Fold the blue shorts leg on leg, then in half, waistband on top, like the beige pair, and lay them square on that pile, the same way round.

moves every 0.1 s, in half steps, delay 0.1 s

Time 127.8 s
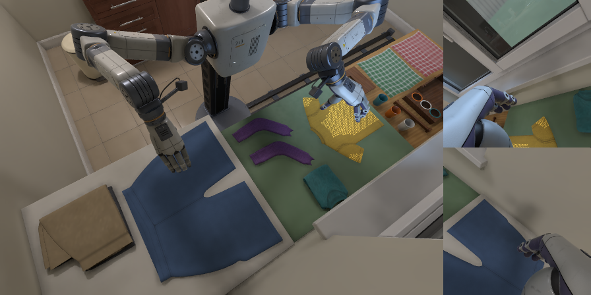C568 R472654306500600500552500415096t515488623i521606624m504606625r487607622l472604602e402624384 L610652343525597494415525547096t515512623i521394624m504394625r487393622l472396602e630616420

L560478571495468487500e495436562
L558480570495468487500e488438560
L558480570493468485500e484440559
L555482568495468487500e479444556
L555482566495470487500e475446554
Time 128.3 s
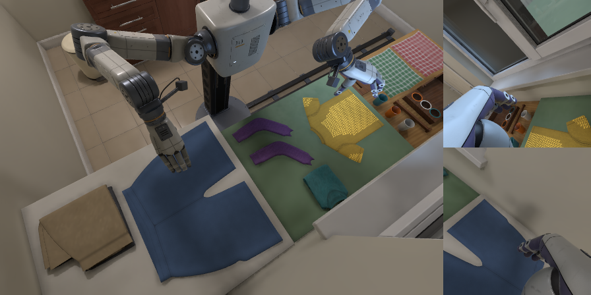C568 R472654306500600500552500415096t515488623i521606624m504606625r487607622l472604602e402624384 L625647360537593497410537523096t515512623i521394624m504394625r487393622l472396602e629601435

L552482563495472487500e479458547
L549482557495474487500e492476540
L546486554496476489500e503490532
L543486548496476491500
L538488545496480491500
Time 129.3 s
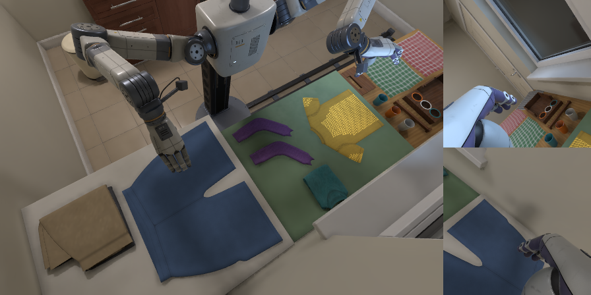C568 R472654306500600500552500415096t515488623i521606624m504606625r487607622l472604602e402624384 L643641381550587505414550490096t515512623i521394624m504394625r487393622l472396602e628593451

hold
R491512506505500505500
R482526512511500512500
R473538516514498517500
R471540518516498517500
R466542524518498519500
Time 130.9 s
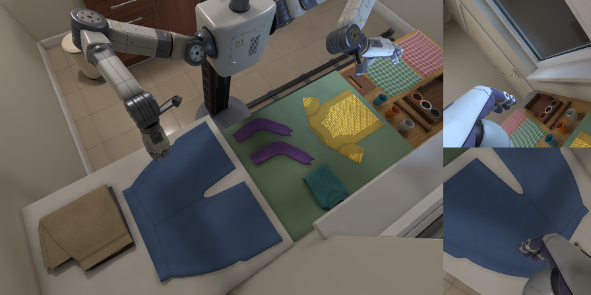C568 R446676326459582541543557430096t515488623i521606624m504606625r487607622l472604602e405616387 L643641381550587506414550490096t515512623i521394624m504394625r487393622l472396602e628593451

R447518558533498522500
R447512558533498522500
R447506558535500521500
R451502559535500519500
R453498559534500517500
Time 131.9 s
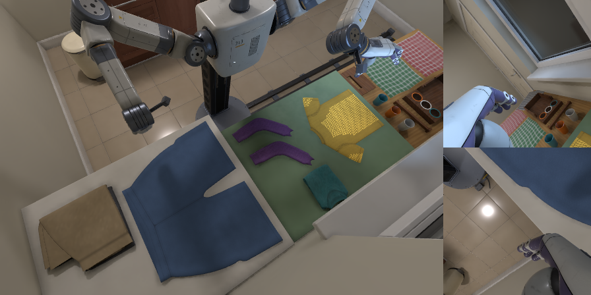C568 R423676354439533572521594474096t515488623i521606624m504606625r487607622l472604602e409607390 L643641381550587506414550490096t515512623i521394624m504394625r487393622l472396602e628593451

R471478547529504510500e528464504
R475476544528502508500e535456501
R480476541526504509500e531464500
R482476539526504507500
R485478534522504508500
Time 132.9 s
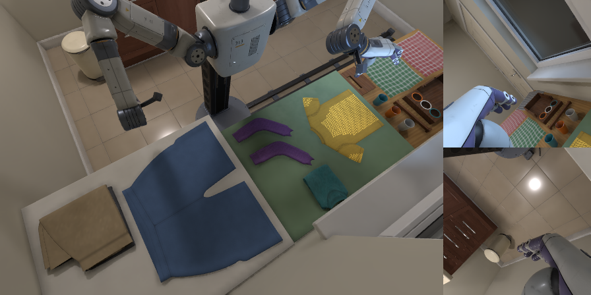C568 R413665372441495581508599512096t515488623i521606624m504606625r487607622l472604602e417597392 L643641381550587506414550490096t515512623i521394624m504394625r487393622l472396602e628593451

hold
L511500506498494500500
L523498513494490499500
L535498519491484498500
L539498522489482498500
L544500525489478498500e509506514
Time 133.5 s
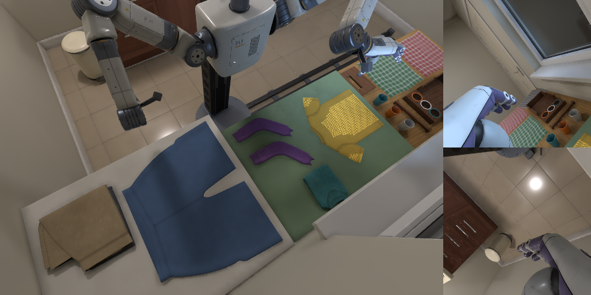C568 R413665372441495581508599512096t515488623i521606624m504606625r487607622l472604602e417597392 L646640383550586506415550484096t515512623i521394624m504394625r487393622l472396602e629594452

L549498526487476497500
L551498530487474497500
L556496531485474497500e512506518
L558498533485472497500e508502519
L560496532485472495500e506502517
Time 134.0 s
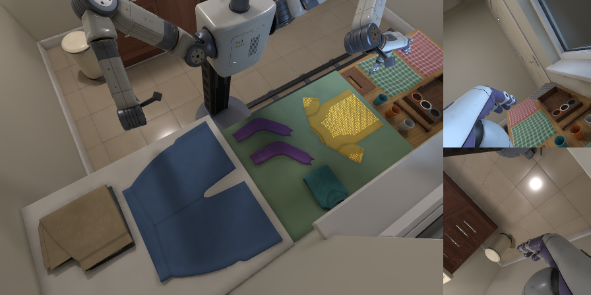C568 R413664372441495581508599512096t515488623i521606624m504606625r487607622l472604602e417597392 L659640390550586506422549460096t515512623i521394624m504394625r487393622l472396602e632596457

L560498532485470495500e507506515
L560498532485470495500e509506514
L562498534483470497500e509506514
L563496536483470497500e511508514
L560498534485470497500e511510512
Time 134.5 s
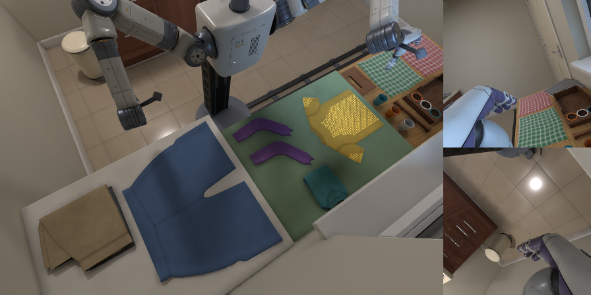C568 R413665372441495581508599512096t515488623i521606624m504606625r487607622l472604602e417597392 L673639398551586507436544437096t515512623i521394624m504394625r487393622l472396602e635597460

L560498534485472495500e512512508
L560498532485472495500e512512508
L558496531485472495500e511512506
L553498530487474497500e511512502
L549498528487476497500e511512502
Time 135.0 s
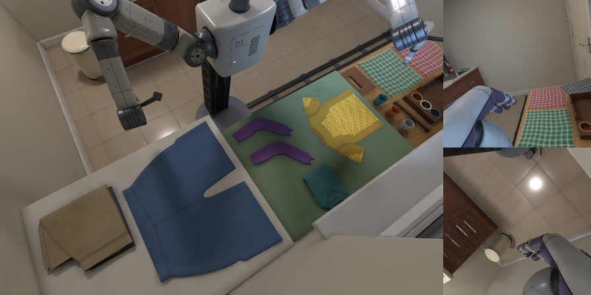C568 R413664372441495581508599512096t515488623i521606624m504606625r487607622l472604602e417597392 L687639406552585509454536419096t515512623i521394624m504394625r487393622l472396602e637600462

L547498527487478497500
L544498523489478496500
L539500520491482498500
L532498518491486498500
L519498512494490499500
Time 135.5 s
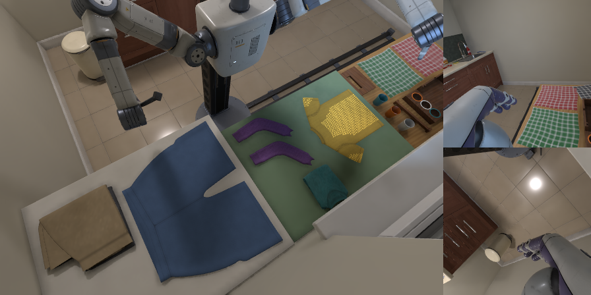C568 R413665372441495581508599512096t515488623i521606624m504606625r487607622l472604602e417597392 L698638412552585510469529409096t515512623i521394624m504394625r487393622l472396602e640603462

hold
L500500500
hold
hold
R501500494496502501500i500499500m500499500r500499500 L491502494502506500500i500501500m500501500r500501500
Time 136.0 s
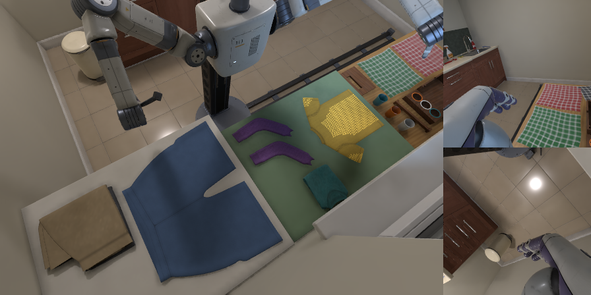C568 R413665372441495581508599512096t515488623i521606624m504606625r487607622l472604602e417597392 L699638413551585510473527408096t515512623i521394624m504394625r487393622l472396602e640603462

R501498485492506502500t500501500m500499500l500499501 L479504490504512501500t500499500m500501500r500502500l500501501
R502500479488508501500t500506502i500497501m500498500r500499500 L470506486505518503500t500494502i500503501m500502500
R501500477488508501500t500502501i500499501m500498500r500499500 L466506483505518503500t500498501i500501501m500502500
R501500477486508501500r500499500 L463506481505520503500m500501500
R503498475486510501500m500499500r500498500l500499500 L463506479505520503500m500501500r500501500l500501501e491488508
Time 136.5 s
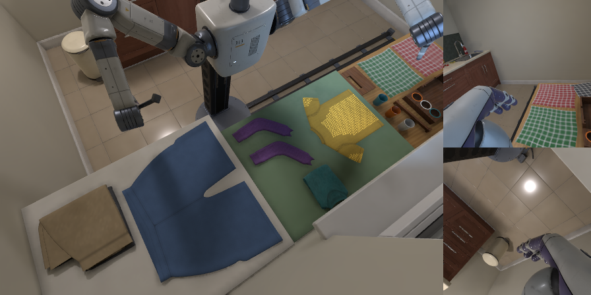C568 R414665369445500583508600505096t515491624i521604625m504605625r487605622l472603603e417597391 L695639410551586507464529412096t515509624i521396625m504396625r488395622l472397603e640603463

R502500473484510501500m500499500 L461508480507522503500e491488508
R502500473484510501500t500502500l500499501 L459510478507524505500t500498500r500502500e491490508
R502500471482510502500t500501500i500501500m500499500r500499500l500498502 L454510477507526505500t500499500i500499500m500501500
R504498471480512502500t500501500r500499500l500499501 L454510475505526505500t500499500
R504498469480512502500i500500499m500498500 L452510475507526505500i500500499m500502500r500501500
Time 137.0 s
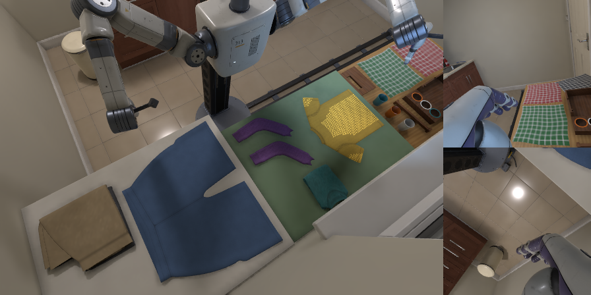C568 R415665362452512587507599490096t515492624i521602625m504603625r488603622l472601604e417598391 L684641404550587502446533423095t515508624i521398625m504397625r488397622l472399604e638600465

R503498467480512502500t500501500i500499500m500499500r500498500 L450510476507528505500t500499500i500501500m500501500r500502500l500501500
R503500465480514502500i500499500m500498500r500499500 L448510474507530505500i500501500m500502500
R503500465480514502500t500502500i500499500m500499500r500498500l500499500 L447510472507530505500t500498500i500501500m500501500e490488502
R503500467478514503500t500501500m500498500r500499500 L447510470507530505500t500499500m500502500
R503498465478514503500t500502500m500499500r500498500l500499501 L445510471509530506500t500498500m500501500r500501500
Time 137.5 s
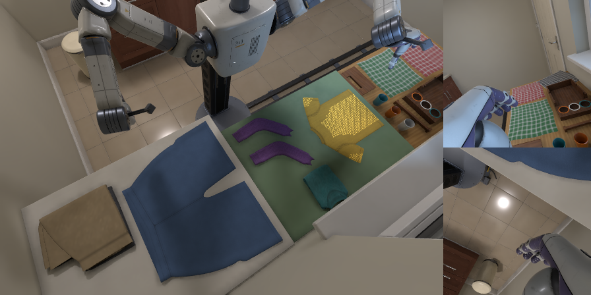C568 R416665355461524589503597475093t515493624i521601625m504601625r488601622l472601604e417598390 L673644399547588496430535438092t515507624i521399625m504399625r488399622l473403606e637599466

R505498464476514501500t500501500i500499500m500498500r500499500 L442512469509532506500t500499500i500501500m500502500l499497499
R504498462476514501500t500502500m500499500r500498500l500499501 L442512469509532506500t500498500m500501500r500502500l499498499
R504500462476514501500t500501500i500498500m500498500r500499500 L442512469507534505500t500499500i500501500m500502500
R504500460476516503500t500502500i500499500m500499500r500499500l500499501 L440512468508534507500t500498500m500501500r500502500e491490494
R504500462476516503500t499500500i500499500m500498500r500499500 L440512468509534506500t499500500i500501500m500502500
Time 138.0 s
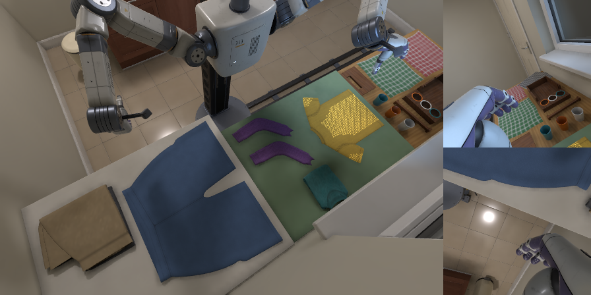C568 R417666347470540586498590457088t515496624i521599625m504599625r488599622l472599605e416599391 L660646391542590491415535460088t515504624i521401625m504401625r488401621l472402605e636598465

R504498462476516503500t500502500m500499500r500498500l500499501 L440512466509534506500t500498500m500501500r500502500
R504500462474516501500t500500501i500499500m500498500e505496503 L438512466509536506500t500500501i500502500m500502500r500501500l500502501
R504498460474516501500t500502500m500499500l500499501 L438512466508536507500t500498500i500501500m500501500r500501500l500500501
R504498460474516503500t500501500i500498500m500498500r500499500 L438514468509536506500t500499500i500502500m500502500r500501500l500502501
R504498460476514503500t500499500i500499500m500499500r500499500l500499500e490510502 L440514466509536506500t500501500i500501500m500501500r500502500e491492486
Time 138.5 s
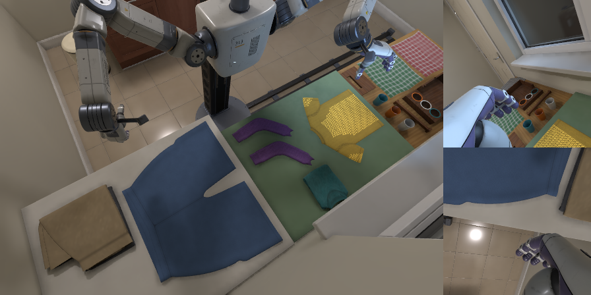C568 R418666337481557580489580441085t515497625i521597625m504597625r488597622l472597606e417598391 L645649383535593487406533488085t515503625i521403625m504403625r488403621l472402606e634596463

R504500462474516503500t500504500i500497500m500497500r500499500l500499500e487510505 L438514466509536504500t500496500i500504500m500503500
R504500460474516501500t500501500i500499500m500499500r500498500e489508504 L437510464509536504500t500499500i500501500m500501500l500499500
R504500462474516501500t500506500i500498500m500499500e497502505 L436510467509534506500t500494500i500502500m500501500r500501500
R506500462474516501500t500499500i501500500r500498500l500499501e493510504 L440512466509534506500t500501500r500502500l500499500
R506500462474516503500t500504500i500497500m500498500e491510504 L440514466508534507500t500501500m500501500
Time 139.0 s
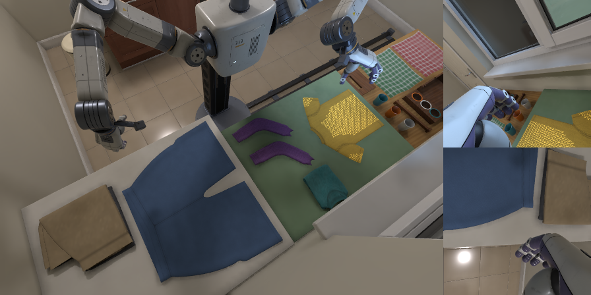C568 R420667327489573567478564427078t515501625i521594625m504595625r488595622l472596606e415600392 L628653375526596486406529521078t515499625i521406625m504405625r488405621l473404607e631594457

R506500462476516503500t500499500i500499500m500499500r500499500 L440514466508536507500t500501500l500501501
R505500464476514501500t500505500i500498500m500499500 L440512466509536506500t500494500i500502500m500502500
R505500464476514501500t500499500r500498500l500499500 L440512468509534506500t500498500i500501500m500502500r500501500l500501500
R505500464476514501500t500504500i500497500m500498500 L442512467509534506500t500495500i500504500m500502500
R505500464476516503500t500499500i500499500m500499500l500499500 L442512467508532507500t500501500i501500500m500501500r500502500
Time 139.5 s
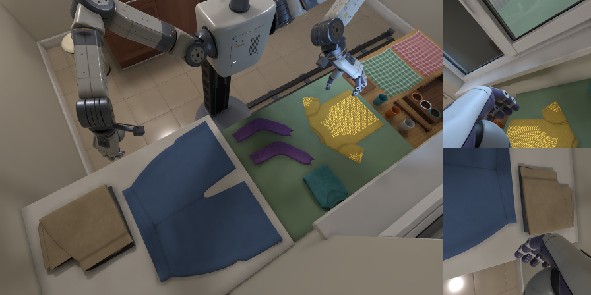C568 R421667318495584554469550419074t515504625i521592625m504594625r488594621l472594607e414601392 L615655367519597487414523546074t515497625i521408625m504407625r488406621l473406607e630595453

R505500466476516503500t500504500i500498500m500499500 L444512467507532505500i500501500m500501500e493502475
R505500466476514503500t500499500r500498500l500499501 L444512469507532505500t500501500r500502500l500501501e491502475
R506500468478514501500i500499500m500498500l501497501e496506501 L444510469507532505500m500502500l500503501e493504475
R506500468478514501500m500499500l500498501e487516499 L444510469508532507500t500501500m500501500r500502500l500502501e496508472
R506502468478514503500t500504500i500498500m500499500e487514499 L449510470507530505500t500496500i500503500m500501500
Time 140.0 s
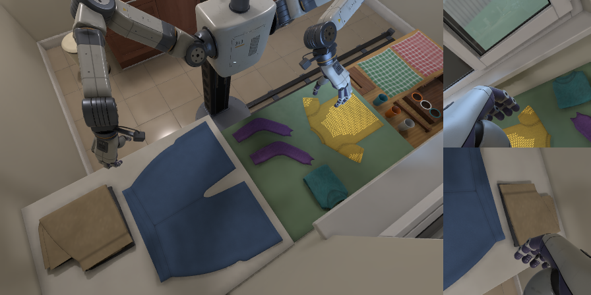C568 R422667309499593537458533416072t515504625i521590625m504592625r488591621l472593608e414601392 L602658360512599489428516568073t515497625i521409625m504409625r488409621l473408608e629596446

R506502468478512503500t500501500i500499500m500498500r500499500 L449512472507528505500t500498500i500502500m500502500
R504502471480512502500t500504500i500497500 L451510472507528505500t500494500i500503500
R504500472480512502500t500500499i500499500m500497500r500498500l500499500 L453510473507528505500t500499500i500501500m500502500r500502500l500501501
R505500474482512502500t500503500i500497500m500499500 L456510475507526505500t500496500i500503500
R505500474482510502500t500499500i500499500r499498500l500498501 L456508477505524505500t500502500i500501500l500502501
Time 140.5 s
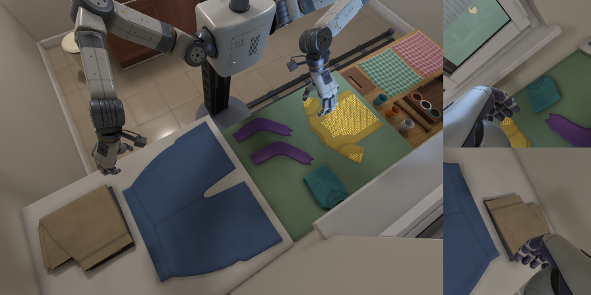C568 R424668301500598520448517417066t515507624i521587625m504589625r488589621l472591609e413602391 L588661353506600494448508585066t515493625i521412625m504411625r488411621l473409609e627598438

R505502476484510501500i500501500m500499500 L458508476505522505500t500497500i500503500m500501500
R503502477484510501500t500501500i500499500m500499500r500498500 L461508478505522503500t500501500i500501500r500501500e491506475
R504502479484510501500t500501500i500499500m500498500 L465508479505520503500t500496500i500503500m500501500
R504502479486508501500t500499500i500499500m499500500l500499500 L465506481505520503500t500500499i501500500m500503500r500502500l500501500
R504502481486508501500t500504500i500498500m500498500r500499500 L468506482505518503500t500497500i500502500m500501500
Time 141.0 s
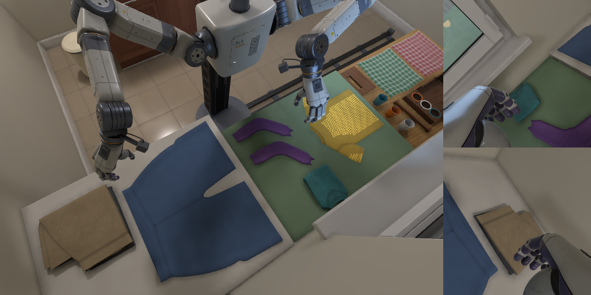C568 R424668295500600508441507419065t515507625i521586625m504588625r488587621l472589609e414601390 L580663348502600498462503592063t515492625i521415625m504412625r488412621l473411609e626600433

R503502483488506501500t500499500i500499500m500500501 L472506483505516503500t500502500i500499500m500502500
Rt500504500i500498500m500499500 L483504489502510502500
R499500496498502500500t500499500i500501500m500499500 L493502495t500502500
hold
hold
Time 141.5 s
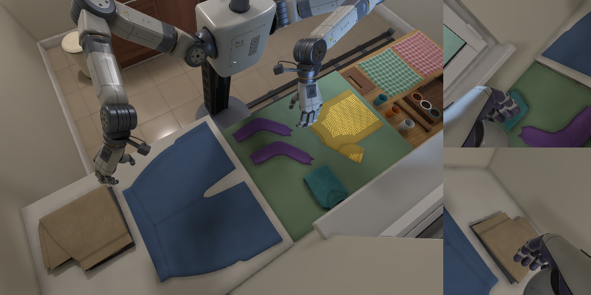C568 R425668292500600500438500422062t515509625i521585625m504586625r488586621l472588609e415601389 L574664345501600501472500596062t515492625i521415625m504414625r488414621l473412609e625602428

hold
R502500500
R503500497 B500500499
R507500496 B500500497
R513500493500498500500 B500500495
R517500492500496500500 B500500493
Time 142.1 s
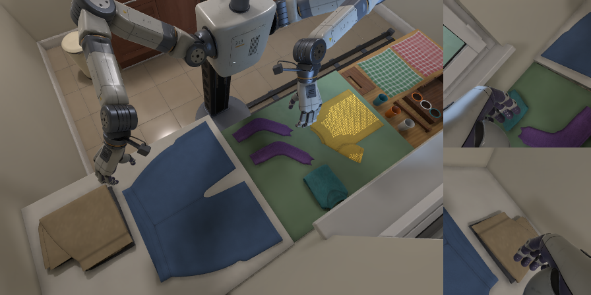C568 R425668292500600501437500422063t515508625i521585625m504586625r488586621l472588609e415601389 L573664345501600500473500596062t515492625i521415625m504415625r488414621l473412609e625602428

R520500490e510496488 B500500492
R524500487500496500500e511494485 B500500490
R529500484500496500500 B500500489
R533500483500494500500 B500500487
R535500480500494500500 B500500486
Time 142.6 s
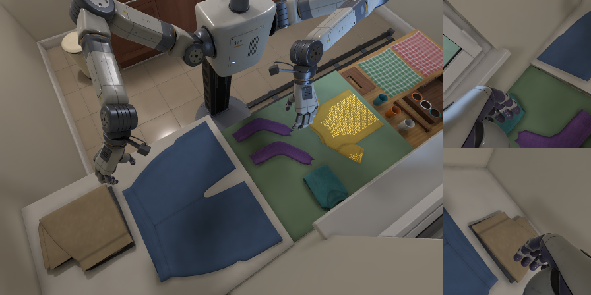C568 R425668292500600501437500422063t515508625i521585625m504586625r488586621l472588609e415600388 L570664343501600500476500597062t515492625i521415625m504415625r488414621l473412609e624602425

R539500480500492500500 B500500484
R542500477500492500500 B500500483
R546500476500492498500 B500500482
R549500473500492498500 B500500481
R553500472500490500500 B500500480
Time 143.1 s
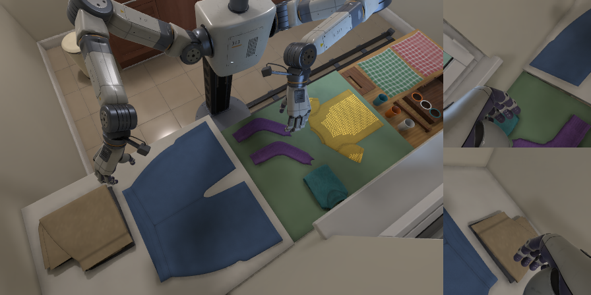C568 R425668292500600501437501422063t515508625i521585625m504586625r488586621l472588609e413600388 L562664340501600500482500598062t515492625i521415625m504415625r488414621l473412609e621602417

R555500472498490500500 B500500478
R557500470498490500500 B500500477
R559500469500490500500 B500500477
R560500467500490500500 B500500477
R563500468500490500500e533490462 B500500476
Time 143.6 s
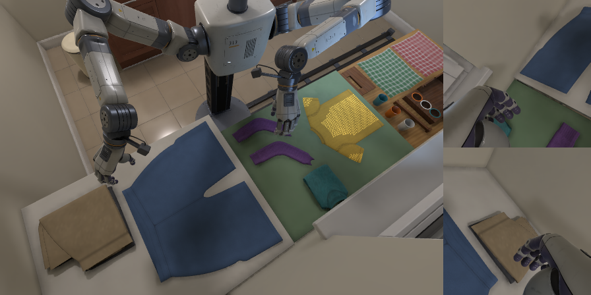C568 R425668292499600501437500422063t515508625i521585625m504586625r488586621l472588609e413600388 L553664336501600500490500600062t515492625i521415625m504415625r488414621l473412609e618602409

R564500466500488500500e533490464 B500500475
R564498466500488500500e535490462 B500500474
R564500466500488498500 B500500474
R566500465500488498500 B500500474
R566500465500488500500 B500500474
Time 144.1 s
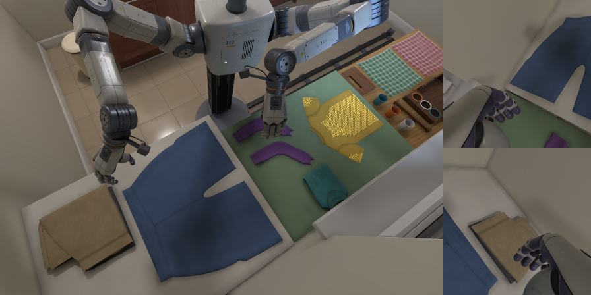C568 R425668292500600500438500422063t515508625i521585625m504586625r488586621l472588609e414598388 L542664333501600500500500600062t515492625i521415625m504415625r488414621l473412609e613602399

R567500467500488500500 B500500474
R567500467500490500500 B500500474
R565500468500490500500 B500500475
R564500466500490500500 B500500475
R562500466500488500500 B500500475
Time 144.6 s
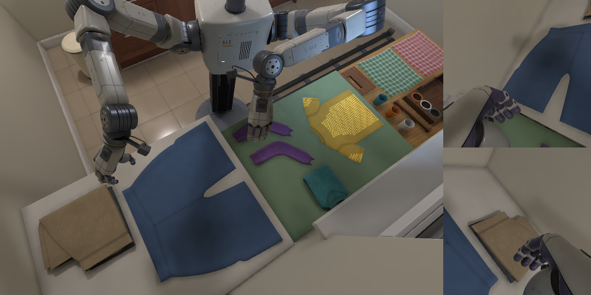C568 R425668292500600501437500422063t515508625i521585625m504586625r488586621l472588609e415597388 L531664332501600500508500600062t515492625i521415625m504415625r488414621l473412609e609602392

R562500466500488498500 B500500476
R561500469498490498500 B500500477
R559500469498490500500 B500500477
R555500472500490500500 B500500478
R553500472500490500500 B500500479
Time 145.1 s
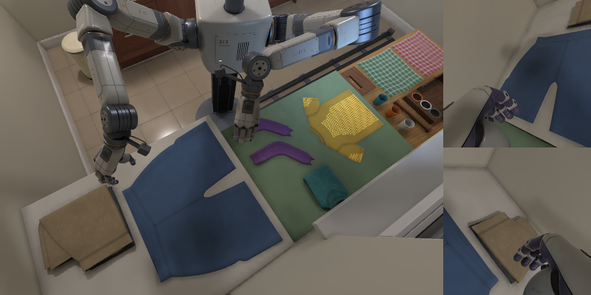C568 R425668292500600500438500422063t515508625i521585625m504586625r488586621l472588609e417597388 L521664331501600500516500599062t515492625i521415625m504415625r488414621l473412609e603602385

R550500475500492500500 B500500480
R548500475500492500500e515510474 B500500481
R544500476500492500500e507516474 B500500483
R540500477500492500500e501520477 B500500484
R537500480500494500500e502518479 B500500486
